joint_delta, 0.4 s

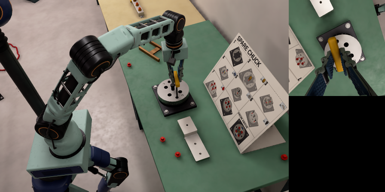R joints 13 34 54 89 152 -71 134, 502 213 184, 1 1 -100, -100 -2 -1, 17. Torso joints 330. Base. Camera 416 -611 1015, -5 66 -75, 99 -6 -12

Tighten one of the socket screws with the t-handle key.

R556554611502419462068483 B500500500
